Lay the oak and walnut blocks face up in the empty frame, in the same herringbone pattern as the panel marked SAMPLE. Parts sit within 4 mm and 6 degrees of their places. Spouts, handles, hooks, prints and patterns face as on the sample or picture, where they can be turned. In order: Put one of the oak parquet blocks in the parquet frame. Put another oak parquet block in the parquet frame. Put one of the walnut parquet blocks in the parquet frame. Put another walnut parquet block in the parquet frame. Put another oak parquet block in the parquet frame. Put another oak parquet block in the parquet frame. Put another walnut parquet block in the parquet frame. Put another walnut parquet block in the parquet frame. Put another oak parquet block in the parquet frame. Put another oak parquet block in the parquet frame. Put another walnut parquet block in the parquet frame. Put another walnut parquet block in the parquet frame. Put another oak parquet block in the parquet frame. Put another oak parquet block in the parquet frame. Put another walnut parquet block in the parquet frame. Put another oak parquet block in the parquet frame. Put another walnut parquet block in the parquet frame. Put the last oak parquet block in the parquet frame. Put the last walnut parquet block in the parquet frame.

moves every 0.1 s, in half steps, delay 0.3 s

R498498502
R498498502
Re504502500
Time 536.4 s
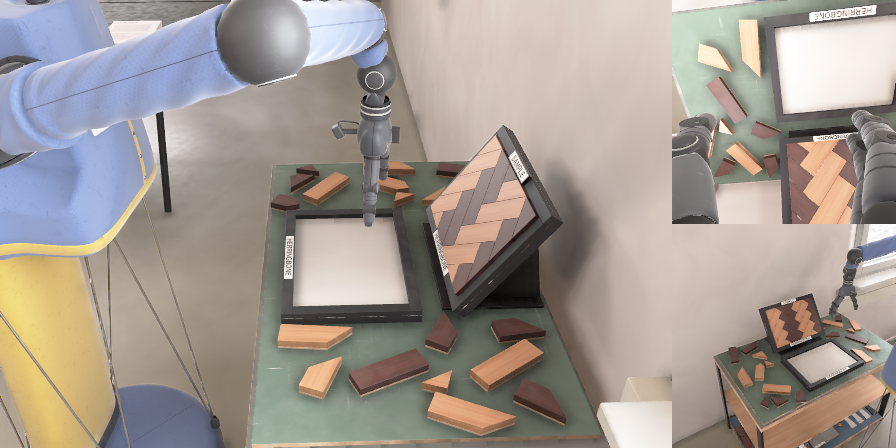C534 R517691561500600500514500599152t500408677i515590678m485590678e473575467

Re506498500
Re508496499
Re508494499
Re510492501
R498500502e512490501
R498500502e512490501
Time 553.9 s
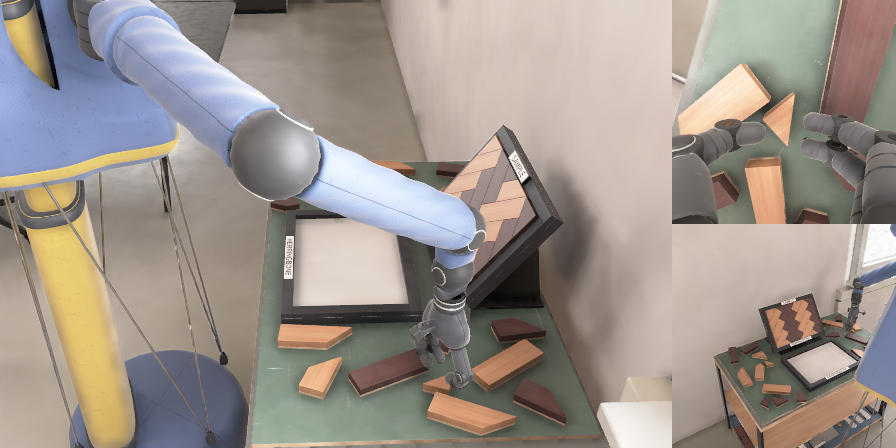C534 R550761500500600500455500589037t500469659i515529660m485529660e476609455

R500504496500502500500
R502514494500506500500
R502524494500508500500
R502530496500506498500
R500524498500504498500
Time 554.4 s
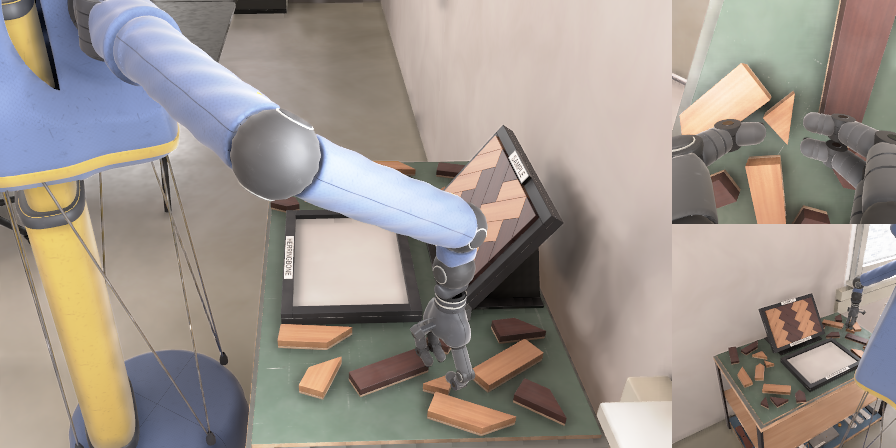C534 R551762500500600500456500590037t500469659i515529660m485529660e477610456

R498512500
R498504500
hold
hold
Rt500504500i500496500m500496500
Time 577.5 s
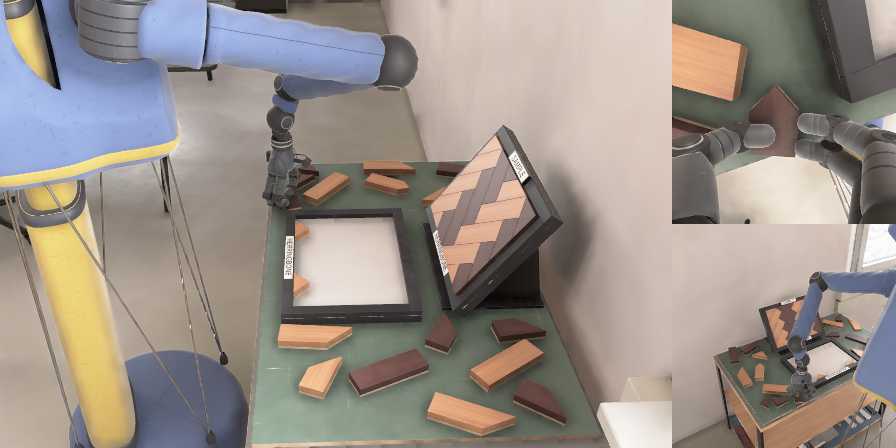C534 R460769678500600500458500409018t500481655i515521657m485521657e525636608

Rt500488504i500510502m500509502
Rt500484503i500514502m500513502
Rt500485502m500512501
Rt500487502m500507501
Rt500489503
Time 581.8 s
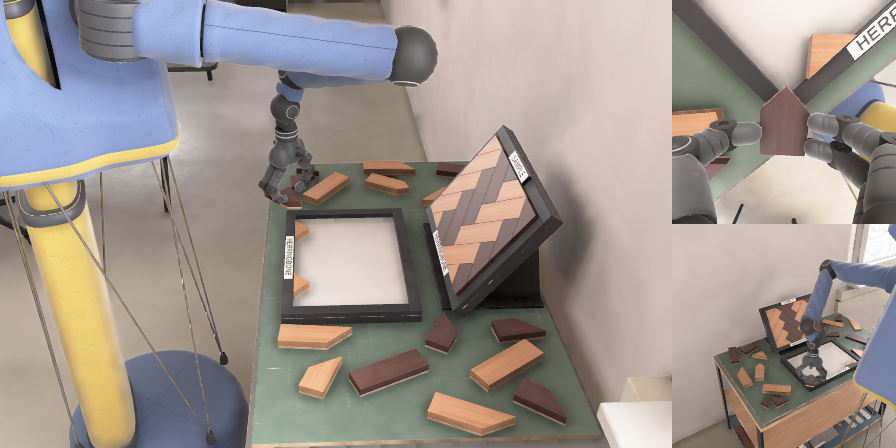C534 R466752652500600501422501438045t500465659i515533660m485533660e533625578

R517504384498564500500t500508496i500493497m500493498e484500355
R517504384498566500500e478496347
R517504384500566500500t500509496i500492497m500492498e463496344
R517502386500562500500e455490341
R517502388498558500500t500510496i500491497
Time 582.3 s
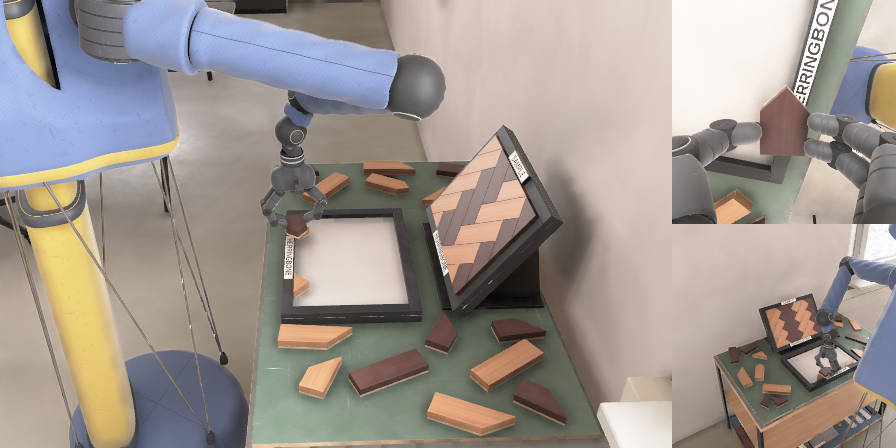C534 R472753617500600500400500498045t500465659i515533660m485533660e530626541

R517502390498556500500
R517502392498554500500
R517502392500548500500e418476350
R517502394500542498500
R514502407500534498500
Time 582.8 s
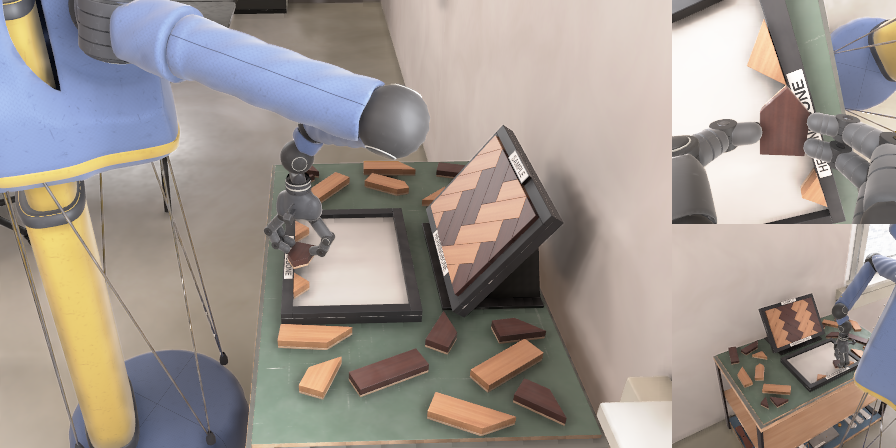C534 R476755590500600500411500545045t500465659i515533660m485533660e515623501

R510500425500524500500
R508500447498516500500
R505500467498510500500
R501498486
R498496496
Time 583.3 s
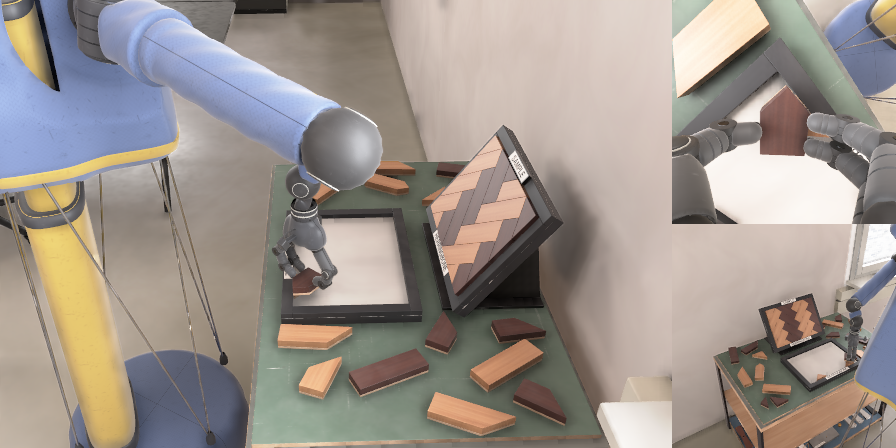C534 R480755568500600500427500568045t500465659i515533660m485533660e496618474

hold
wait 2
R498502502
R498506502
R498508502
R498508502
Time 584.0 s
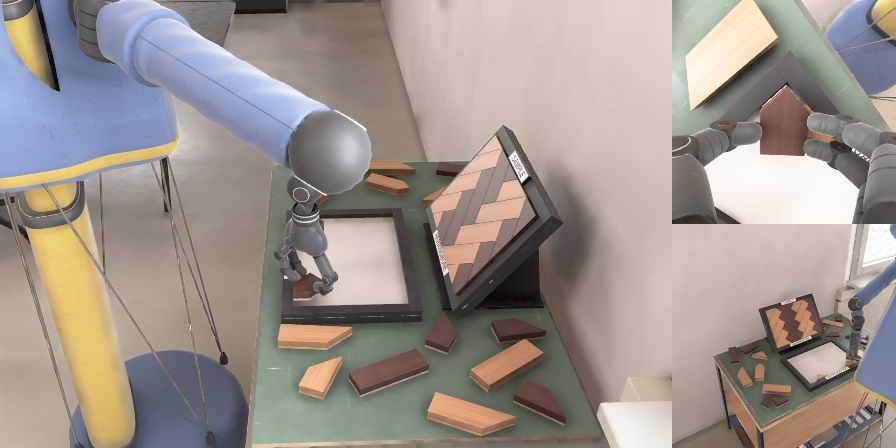C534 R480756565500600500428500570045t500465659i515533660m485533660e494618472

R498508502e498500496
R496508502e498500494
R496508502e498502496
R496508502e498502494
R496508502
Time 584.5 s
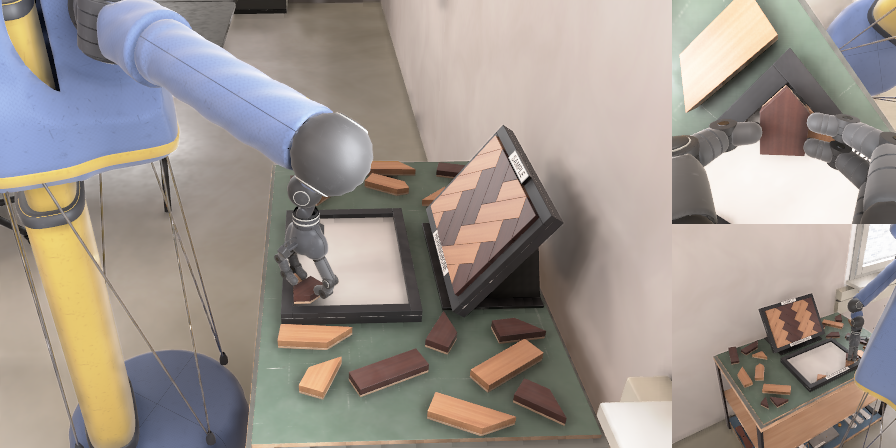C534 R480759566500600500428500570045t500465659i515533660m485533660e495619473

R496508500
R496508500
R496506500
R496506502
R496506502
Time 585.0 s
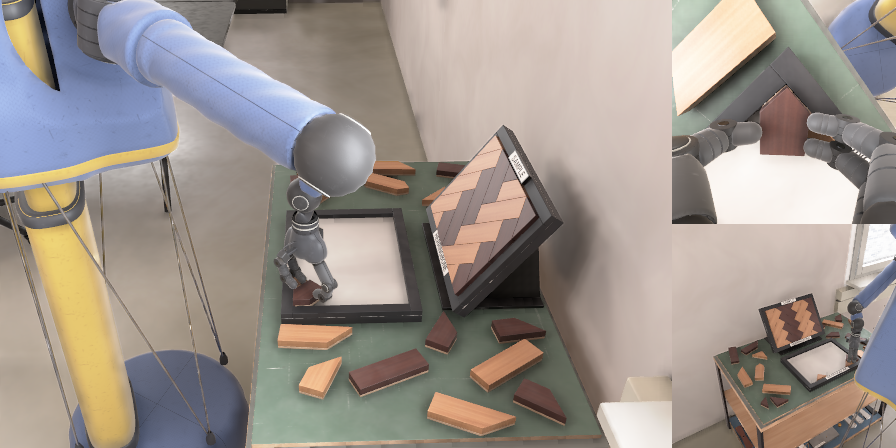C534 R480762566500600500428500570045t500465659i515533660m485533660e496620474

R498496500
hold
hold
hold
hold
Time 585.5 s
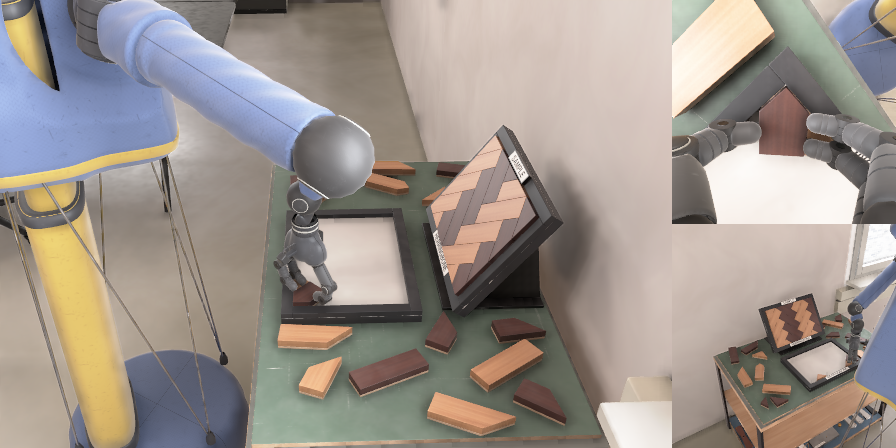C534 R480762566500600500428500570045t500465659i515533660m485533660e495621473

hold
R494496502
R494496504t500509496i500493497m500494498
Rt500503499i500498499m500498500
R496496502t500500501i500501500m500501500
R496484502
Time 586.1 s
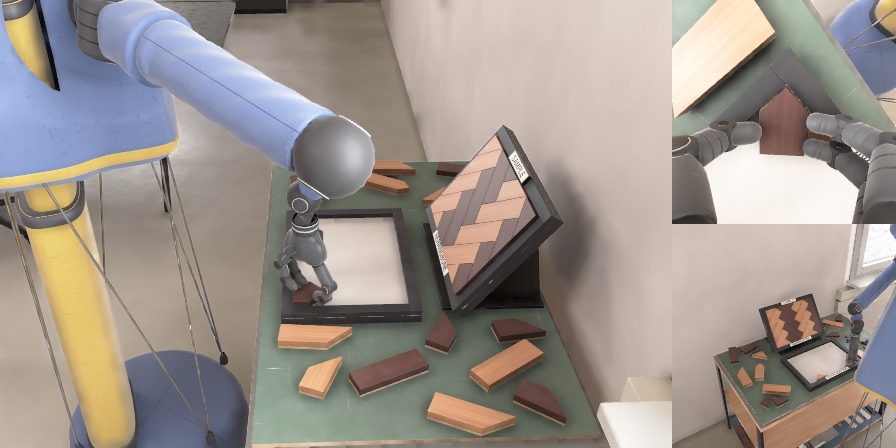C534 R480762566500600500428500570045t500465659i515532660m485532660e496621474

R500470500
R516458495500498500500t500500499i500501500m500502500
R535456487500496500500i500501500
R568468476500494500500m500501500
R598484466500492500500t500499499e471470466
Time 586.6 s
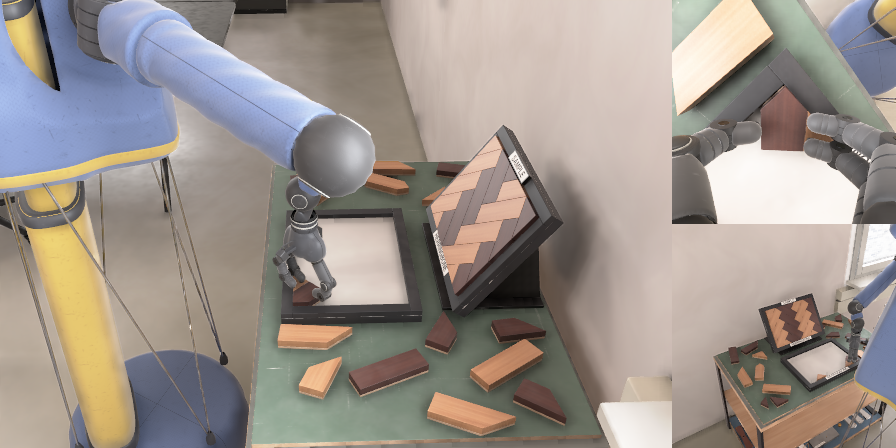C534 R481757565500600500428500569046t500465660i515533660m485533660e494618472

R617494458500488500500t500499500e478472476
R625498456500486498500
R627498458500486498500
R623500456498486498500
R623500456498486498500e511490509
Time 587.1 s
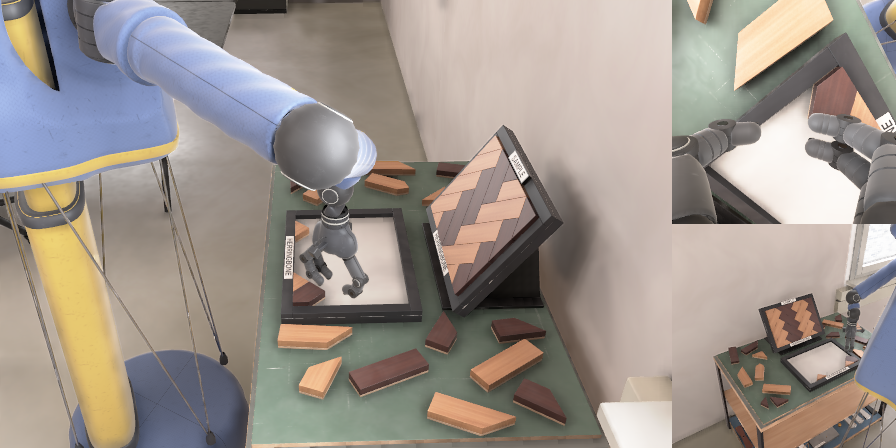C534 R503753557499600500423499563047t500464659i515534660m485534660e489611466

R623502458500486498500e517492517
R619504458500488498500e520496518
R609506461500490496500e522504522
R590506467500492496500e522504522
R568508472
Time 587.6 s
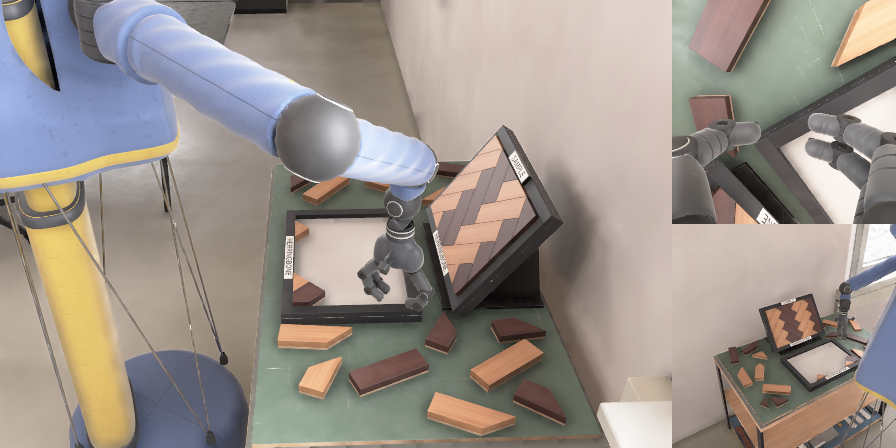C534 R537755545499600500415499553047t500464659i515534660m485534660e492609468

R543506482498498498500
R525502490498498498500
hold
R500498500
hold
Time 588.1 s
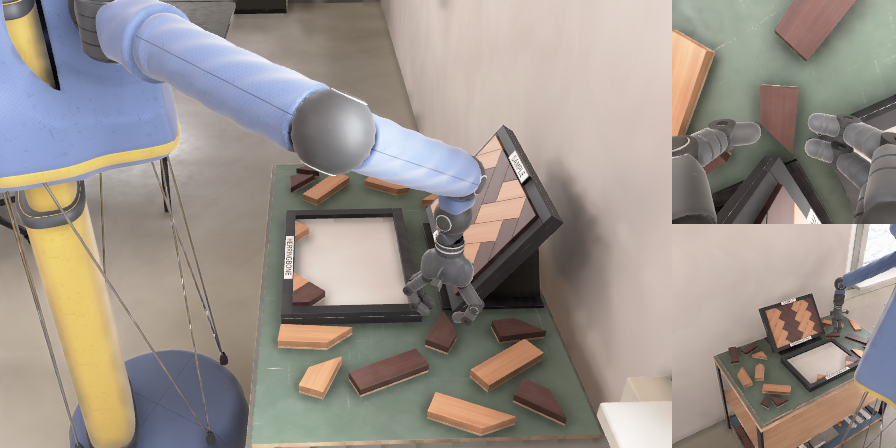C534 R556757538499600500412499548047t500464659i515534660m485534660e496609472

hold
R496510502
R496524502
R496538502
R498544502500502500500
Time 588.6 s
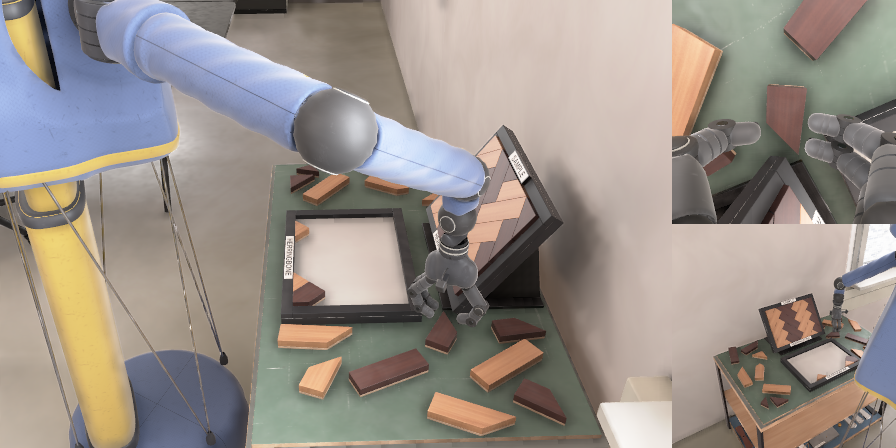C534 R557758537500600500412500548047t500464659i515534660m485534660e496610473

R496536502
R498520502
R498506500
hold
hold
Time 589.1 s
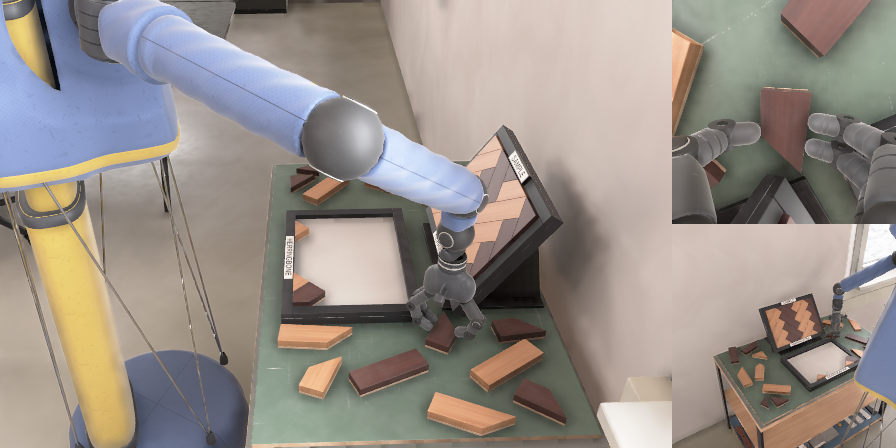C534 R557768538499600500413500549047t500464659i515534660m485534660e498615476

Rt500505500i500496501m500495500
hold
Rt500504500i500495500m500495500
Rt500501499i500498499m500498499
Rt500505497i500495497m500495497
Rt500510496i500492496m500492496
Rt500511496i500491497m500491497
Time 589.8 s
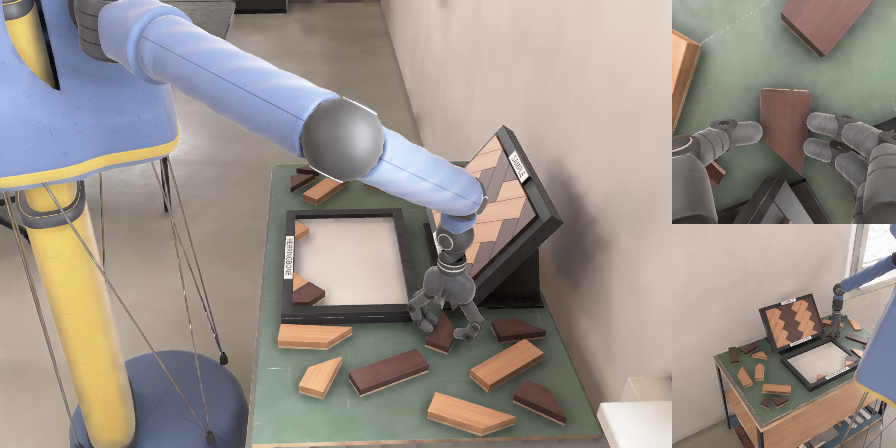C534 R557768538500600500413500549045t500465659i515533660m485533660e498615476

Ri500491497m500491497
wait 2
R498482500
R498464502e493484491
R496440502500494500500e491474487
R492426505500488500500e489470485
R480428522500478500500
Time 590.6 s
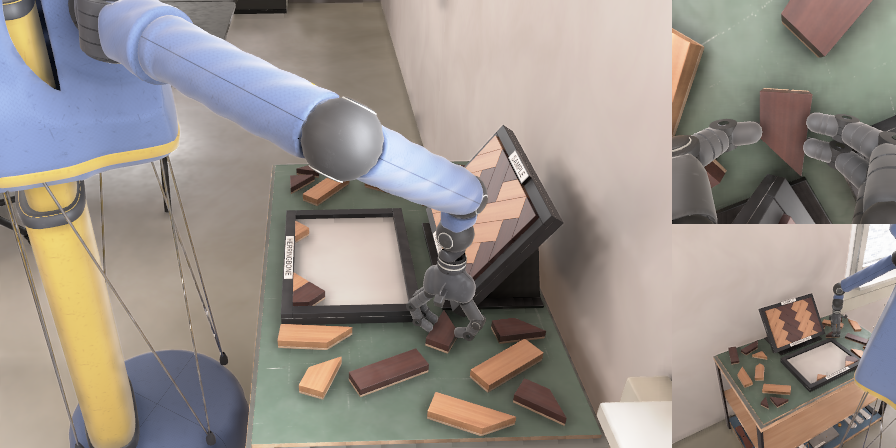C534 R557765538500600500413500549045t500465659i515533660m485533660e498613475

R461446541500466500500
R441470561498450500500
R426488576498436500500
R420498583500428500500e524496526
R422502581500424502500
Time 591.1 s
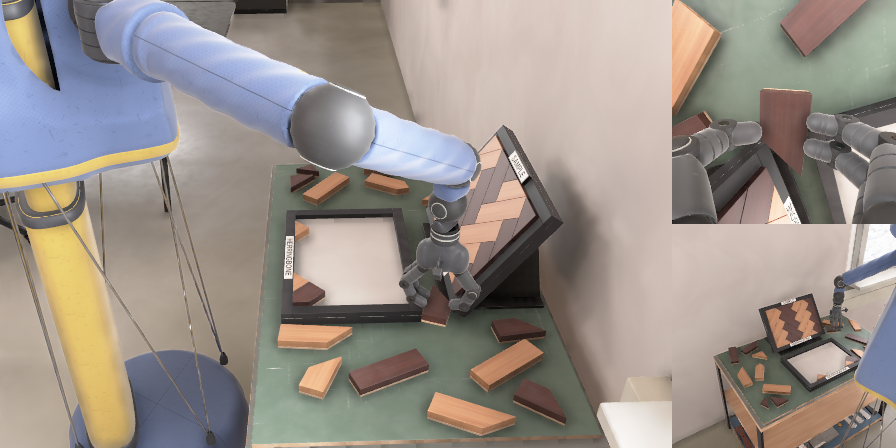C534 R550751545501600500403501524045t500465659i515533660m485533660e495607472

R426502578500422502500
R426502574500420502500
R428502572500418500500e533500539
R430502572500418500500
R430500574500418500500
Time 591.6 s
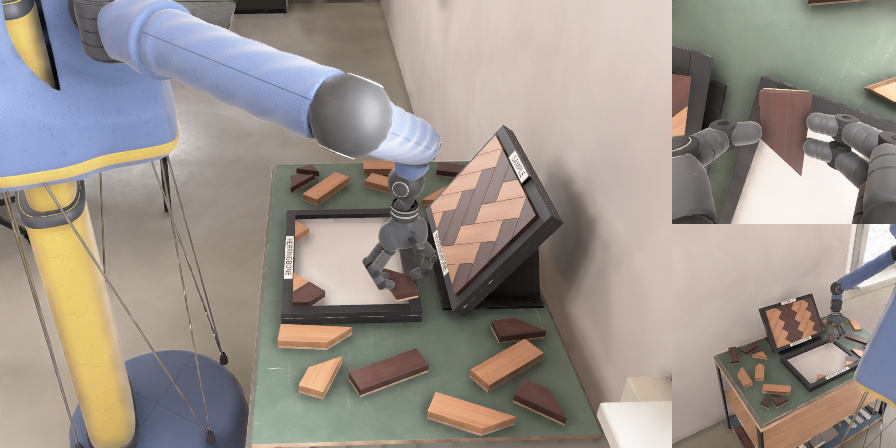C534 R528752568500600500414500449045t500465659i515533660m485533660e503607480

R430500572500418502500
R430502572500418502500e539508561
R430502574500418500500e544502569
R430502574502420500500e540504575
R428502574500420502500
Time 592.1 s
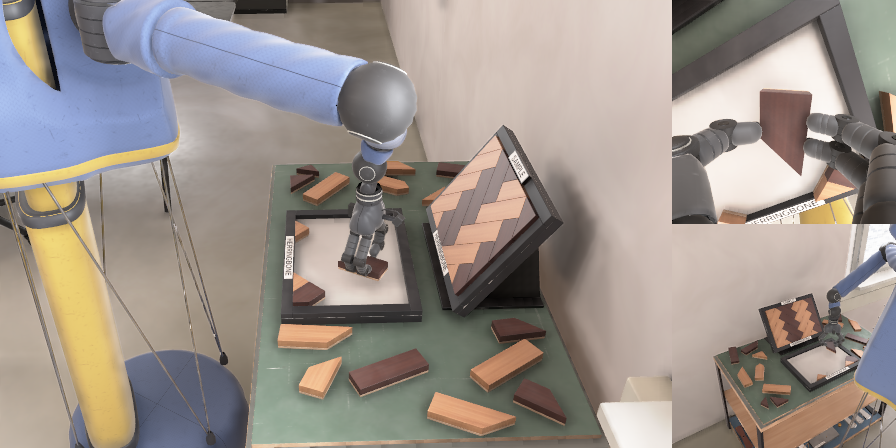C534 R512753585500600499466500406045t500465659i515533660m485533660e514608496

R424502578500422500500
R422500581500424500500
R422502579500432502500e527546582
R426502576500440502500e521552581
R435502565502454500500
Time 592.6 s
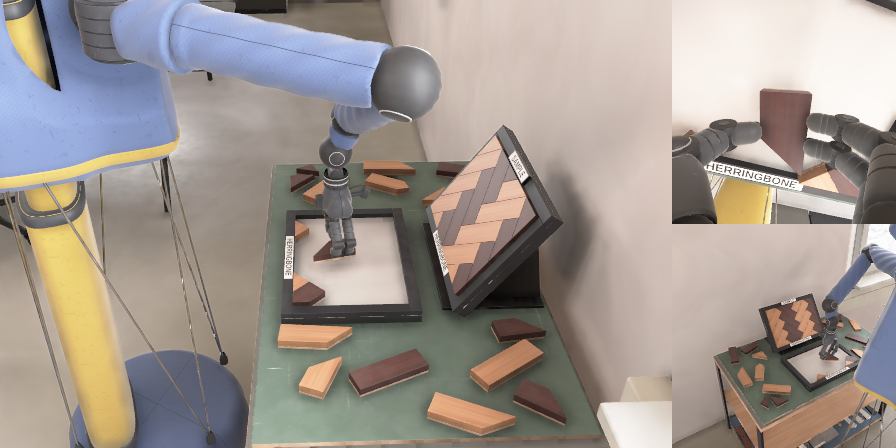C534 R491754607501600500544499410045t500465659i515533660m485533660e526611521

R448500554502466500500
R463500537500478500500
R478498522500488500500
R489498511
hold
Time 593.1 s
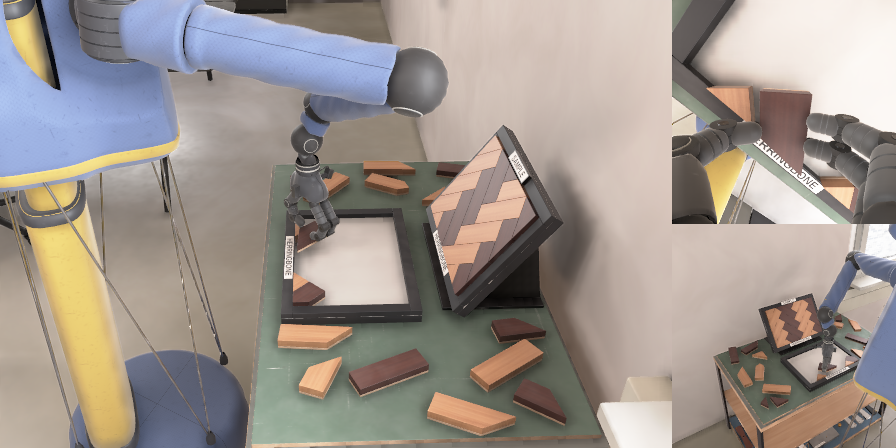C534 R478755621500600500571500430045t500465659i515533660m485533660e531619542

hold
hold
R498500500
R496504498
R496506496
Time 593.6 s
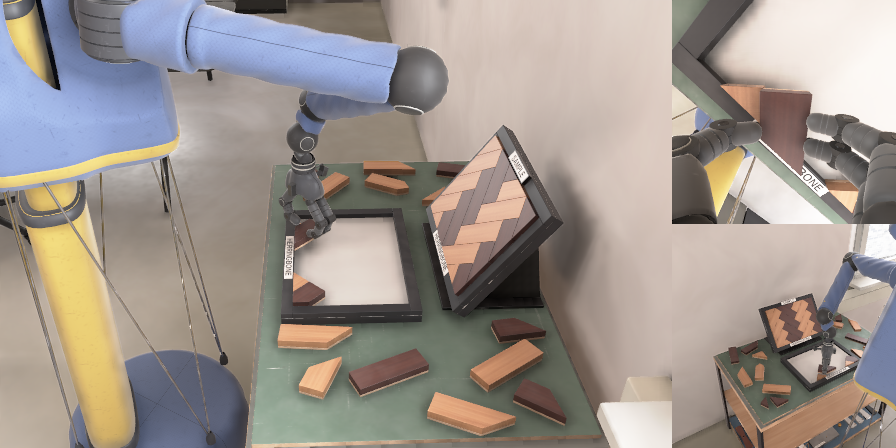C534 R477755622500600500572500431045t500465659i515533660m485533660e531620543

R496508498
R498510500
R498510502
R496508502
R496508502
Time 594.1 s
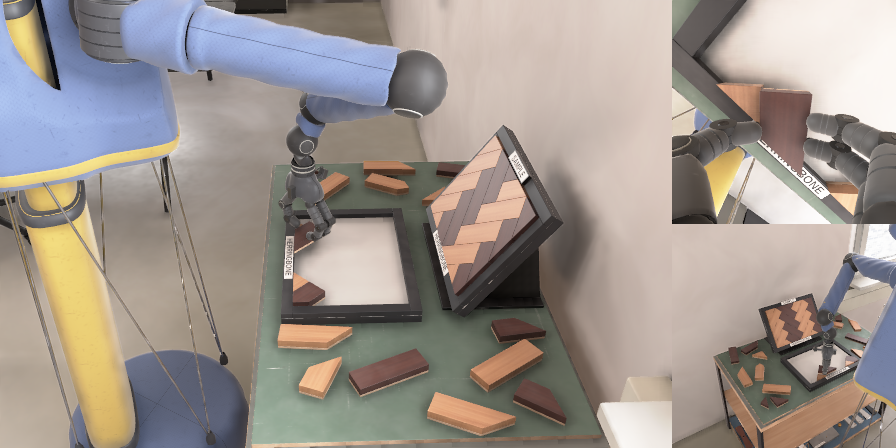C534 R477758622500600500572500431045t500465659i515533660m485533660e531622543

R496508504t500511494
R496508504
R496508502
R498508500
R498508500500500500500
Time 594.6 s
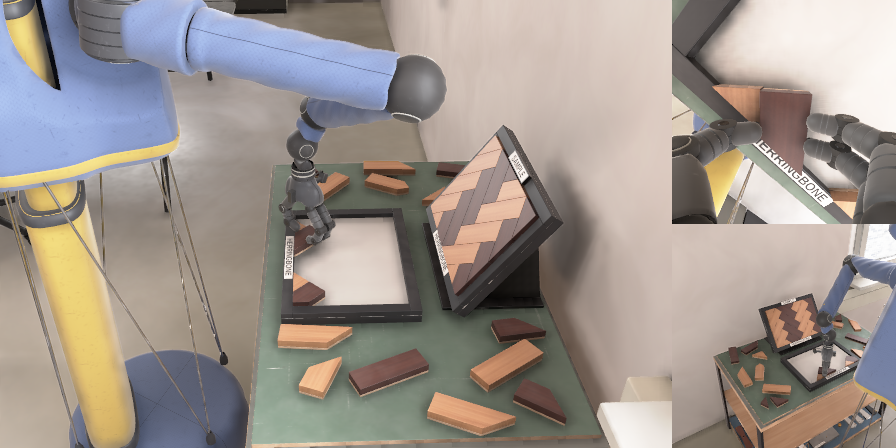C534 R477761622500600500572500431045t500465659i515533660m485533660e531624544

R498506502
R496504502
R498496500
R498496500
hold
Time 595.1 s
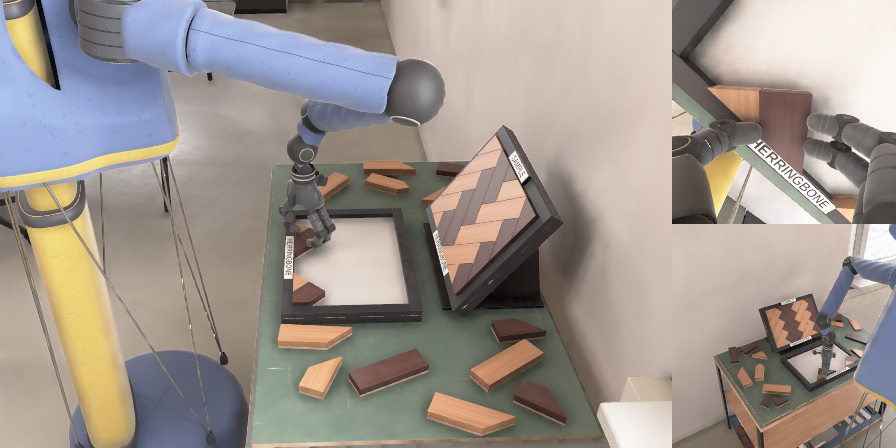C534 R477763622500600500572500431045t500465658i515533660m485533660e530626543

hold
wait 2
Rt500508498i500493498m500493498
Rt500502499i500498499m500498499
R496494502t500500501i500501500m500501500
R496482502
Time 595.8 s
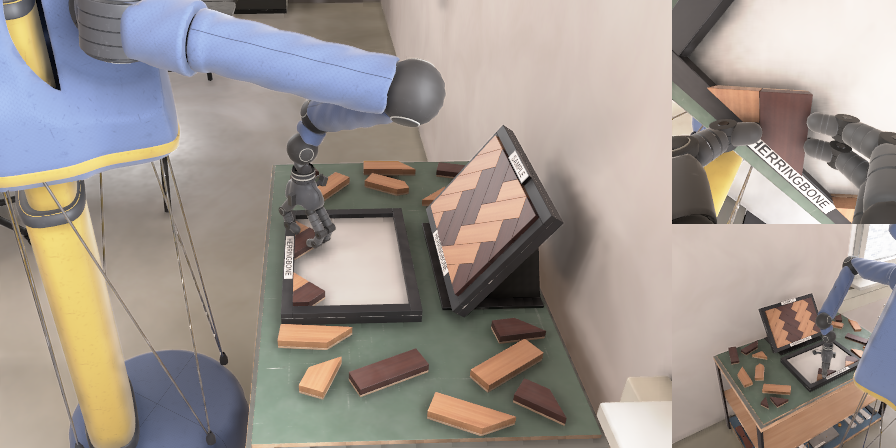C534 R477763622500600500572500431045t500465658i515533660m485533660e530626543

R498468504
R507458515500504500500t500500499i500501500m500501500
R517456535500508500500t500499499
R534468567498512500500
R548484594498516500500t500499500
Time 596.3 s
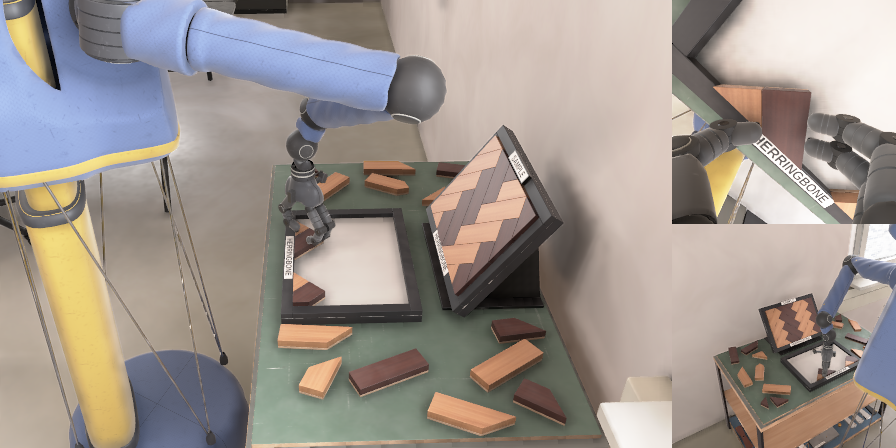C534 R477758623500600500572500431046t500465659i515534660m485534660e531622544

R557496612500520500500e509492584
R560500618500524498500
R560502618500526498500
R560502618500528500500
R560502618502530500500
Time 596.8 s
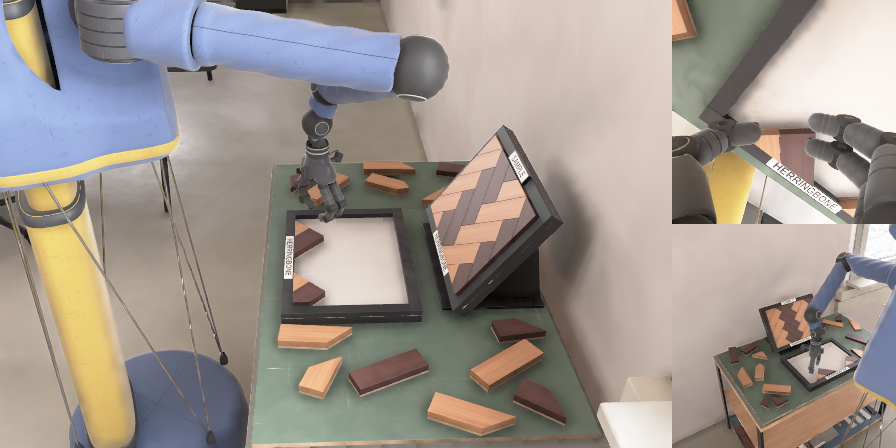C534 R489754645500600500561500421047t500464658i515534660m485534660e534618563

R560502618502530498500
R560502618502530498500
R560502620502530498500
R560502620502530498500
R560504616500530498500
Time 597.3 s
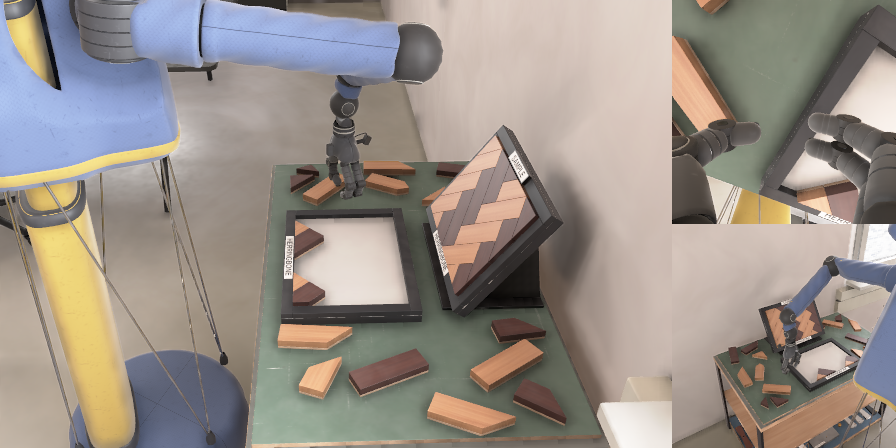C534 R506755676499600499538500408047t500464658i515534660m485534660e533622586

R562502615502528498500e474512600
R562502615502524498500
R557502612502522496500
R550504602502518496500
R543502585502514498500
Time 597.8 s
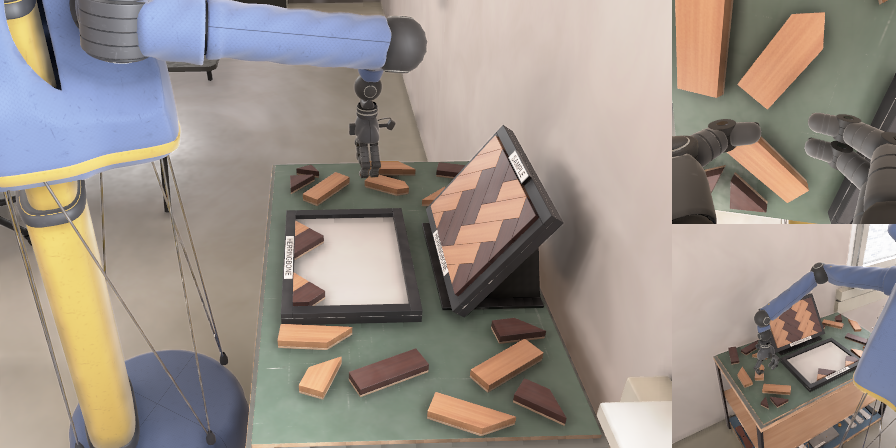C534 R523756707499600499512500401047t500464658i515534660m485534660e526625613

R533500566502510498500
R522500542
R512498525502502496500
R507498509
hold
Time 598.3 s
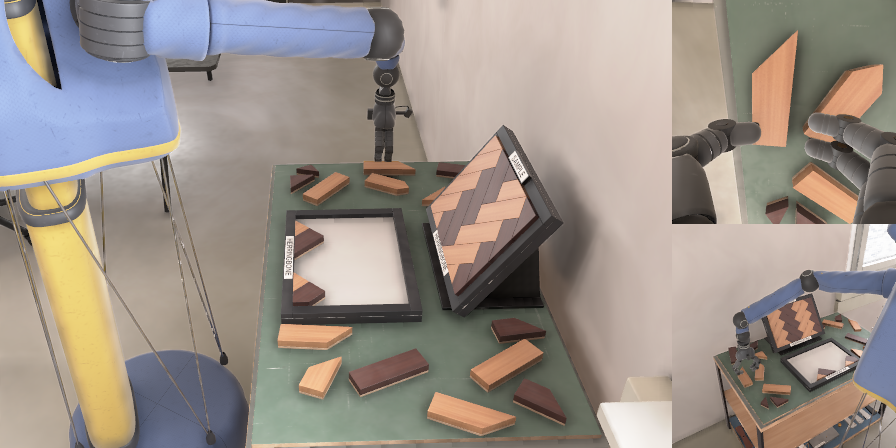C534 R535757730499600500499500400047t500464658i515534660m485534660e517628633

hold
hold
R498504502
R498514502
R500528502
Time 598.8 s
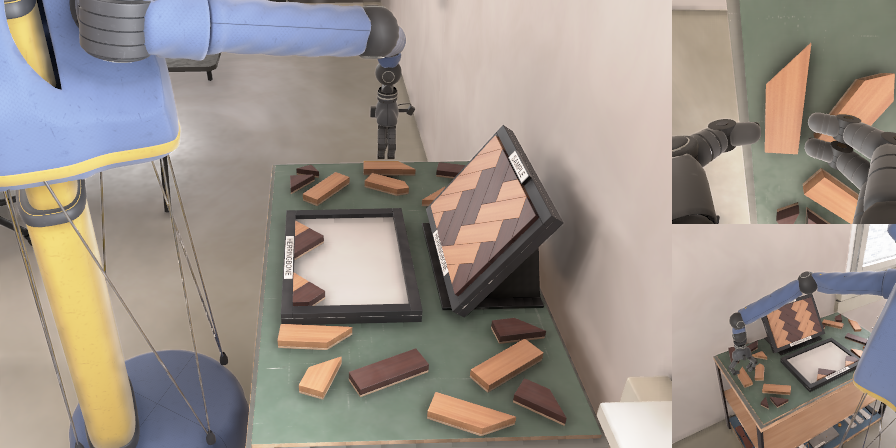C534 R536757732500600500498500400047t500464658i515534660m485534660e517628634

R502538500500502500500
R502538498
R498530498
R498518500
R496510502
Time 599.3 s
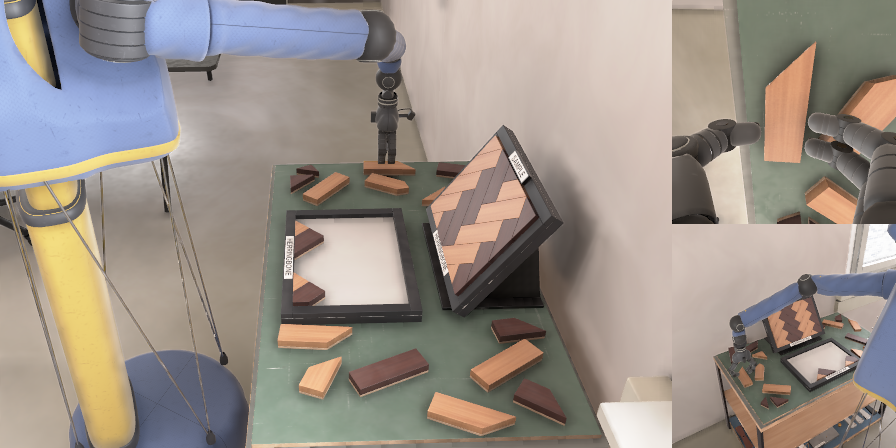C534 R537764732500600500497500400047t500464658i515534660m485534660e514633636

R498504500
R498500500
Rt500503501i500496500m500496500
Rt500504501
Ri500495500m500495500
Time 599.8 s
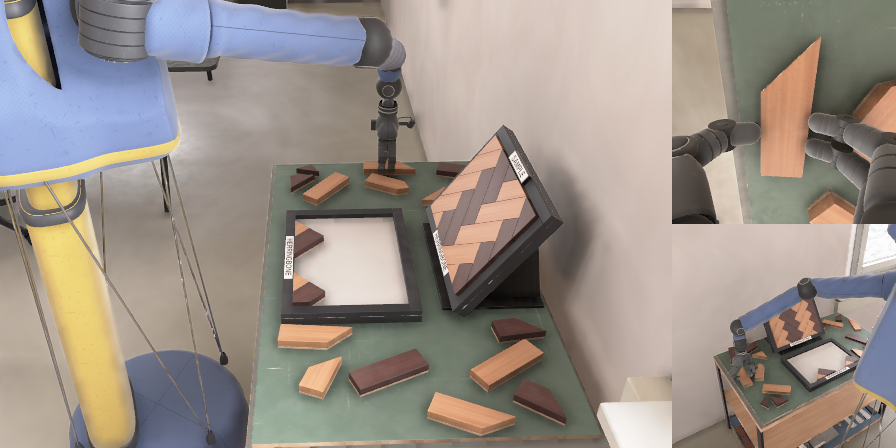C534 R537769732500600500497500400046t500465658i515534660m485534660e514635636

Rt500501499i500498499m500498499
Rt500503498i500497498m500497498
Rt500504497i500496498m500496498
hold
Rt500505498
Ri500495498m500495498
R498494500t500506497
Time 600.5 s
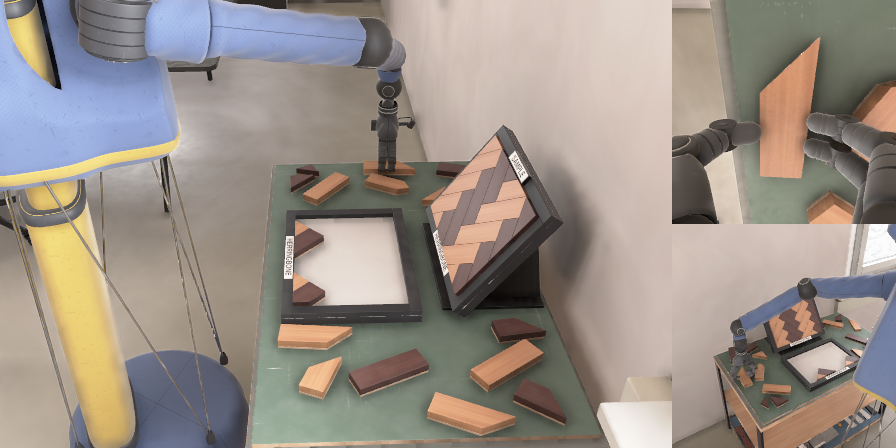C534 R537769732500600500497500400045t500465659i515533660m485533660e513635636

R498482500
R496464500t500507497i500494498m500494498
R496440500500506500500
R495422492498514500500t500508497i500493498m500493498
R489428469498524500500
R475448442500536500500t500509496i500492497m500492497
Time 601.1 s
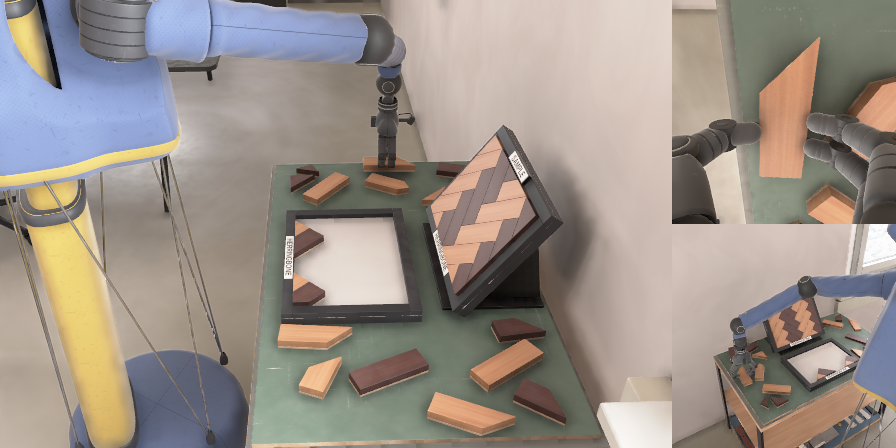C534 R537760732500600500494500400045t500465659i515533660m485533660e515631635

R469472410500552502500
R461490393500564502500t500510496m500491497
R459502387498572502500
R457502389498576502500t500512496i500491497
R457504395498580502500
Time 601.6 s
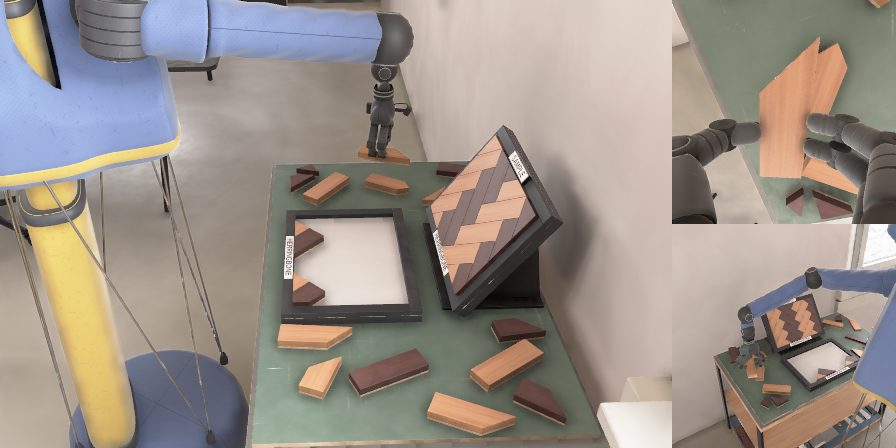C534 R531751715501600501458501409045t500465659i515533660m485533660e526629613

R460504397498582502500
R462504403498582502500e509518409
R466502404498580502500e511488419
R464502409498580502500e512470427
R464502409498580502500e508476427
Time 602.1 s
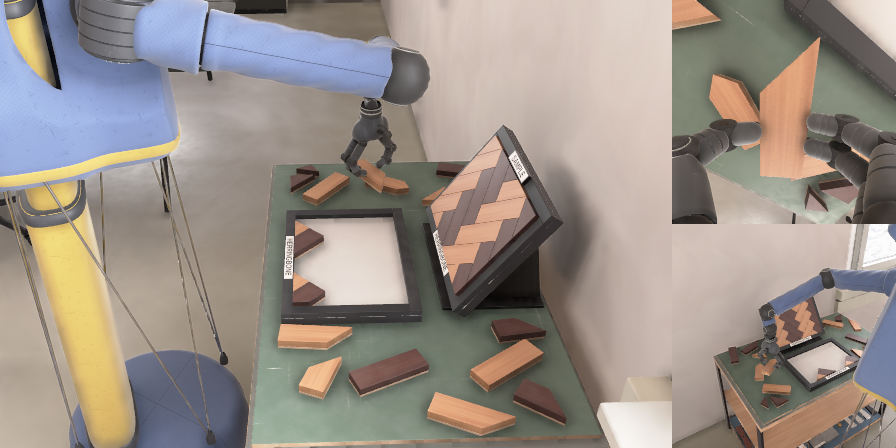C534 R520751684501600501406501467045t500465659i515533660m485533660e530637584

R464502409498582502500e508468429
R464504407498584502500e506466429
R464502409500586502500e504464425
R464502407500586502500e495488418
R464500405498586502500e489510409
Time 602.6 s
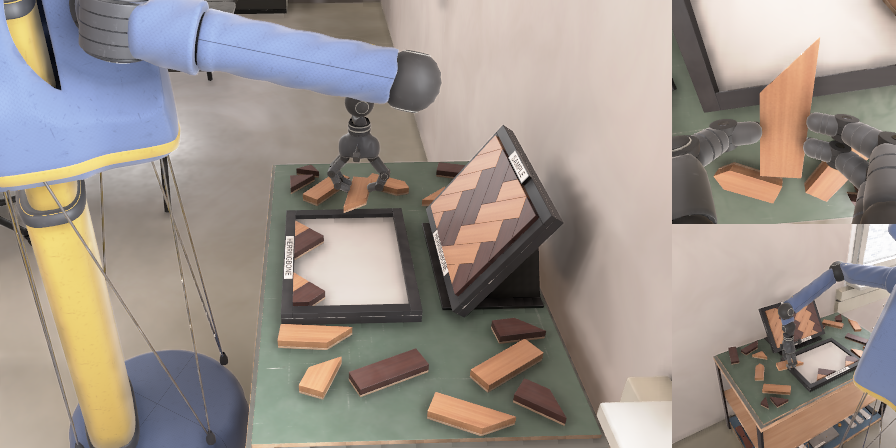C534 R512752662501600500406501534045t500465659i515533660m485533660e532628564

R464500407498584502500e482522405
R464502405500584502500e478516399
R464502403500584500500
R462502401498584500500
R460502399498582502500
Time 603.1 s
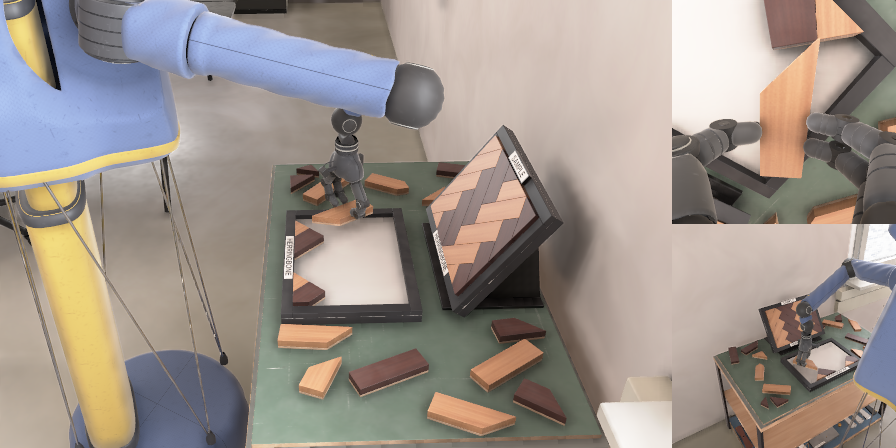C534 R503753637500600501457500590045t500465659i515533660m485533660e529629540

R460502397500578502500e457508387
R459502393500576500500e452500383
R459502391500570500500e444496384
R459500395498562500500e443494386
R464500409498550502500e444492398
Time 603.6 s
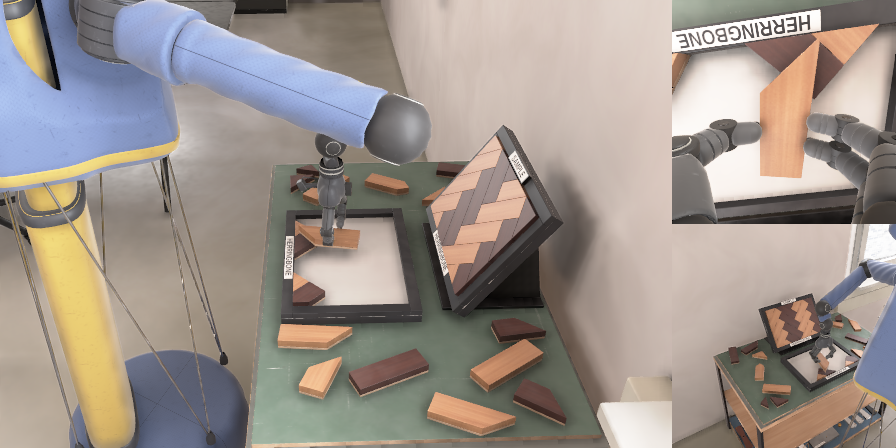C534 R492754609501600501530499595045t500465659i515533660m485533660e519632512

R472500426500538500500e447492416
R480500447500524500500
R485500467498514500500t500512494
R491498485
hold
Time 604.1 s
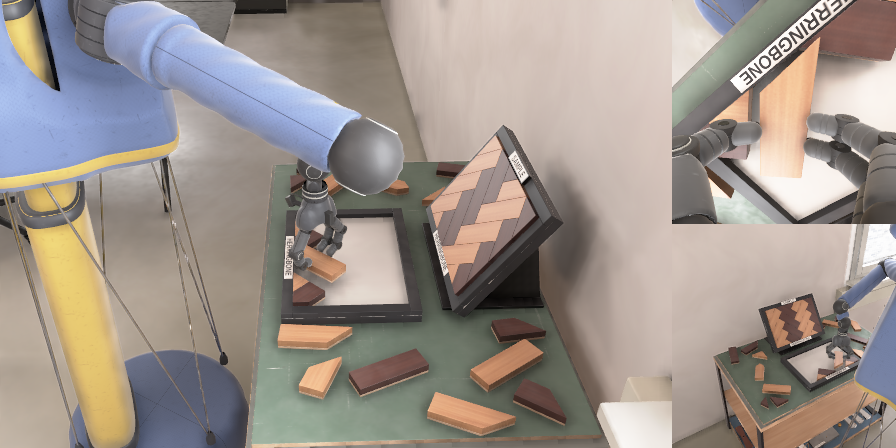C534 R484755586501600501567499575045t500465659i515533660m485533660e506630489

hold
hold
R498498502
R496502500
R494508500500502500500
R496510500
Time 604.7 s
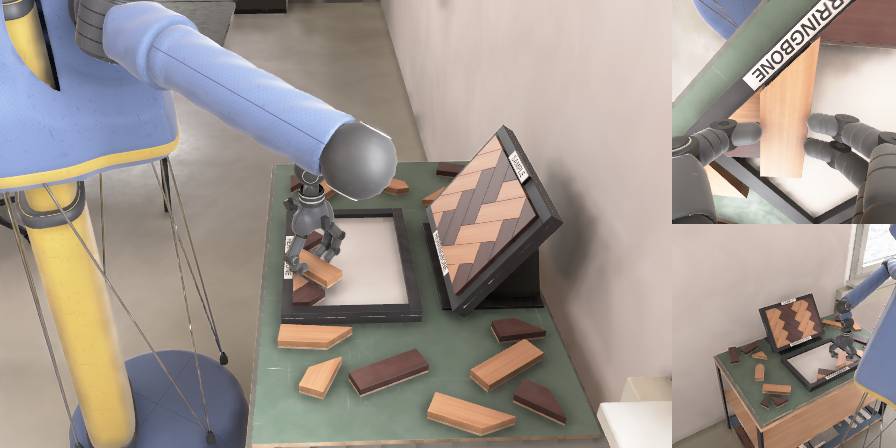C534 R483755584500600500568500573045t500465659i515533660m485533661e505630487

R498508502
R496506502
R496508502
R496508502
R496508502
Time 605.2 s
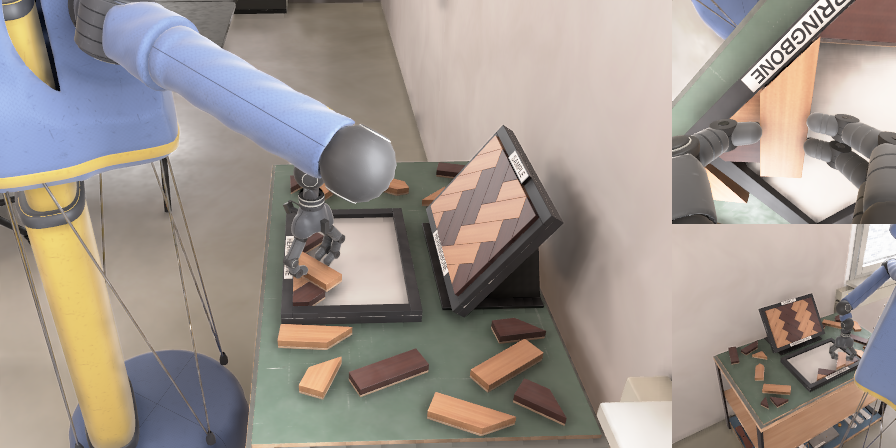C534 R483758584500600500569500572045t500465659i515533660m485533661e505632487

R496508500
R498508500
R498508502
R498508502
R496506502
